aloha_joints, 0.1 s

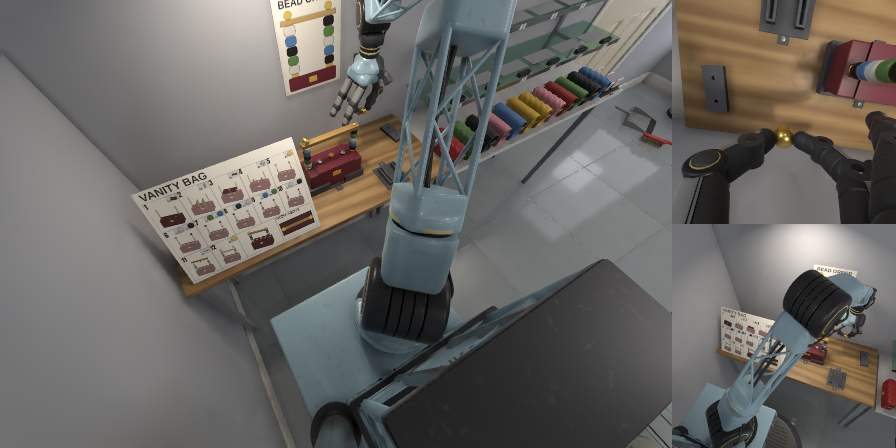R joints 41 36 19 92 -12 56 -115, 690 -329 176, -1 2 -100, -10 99 2, 18, tips 0 -21 176, 30 99 175, 0 20 178, -30 108 171. Torso joints 463. Camera -1 170 799, 44 -25 -86, -49 -87 0
[0.716, 0.626, 0.329, 1.598, -0.211, 0.976, -1.999, 0.12, 0.000, -0.021, 0.176, 0.030, 0.099, 0.175, 0.000, 0.020, 0.178, -0.030, 0.108, 0.171, 0.463]

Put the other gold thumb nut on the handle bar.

[0.736, 0.550, 0.383, 1.623, -0.202, 1.042, -2.103, 0.02, 0.000, -0.011, 0.172, 0.030, 0.099, 0.175, 0.000, 0.004, 0.172, -0.030, 0.108, 0.170, 0.463]
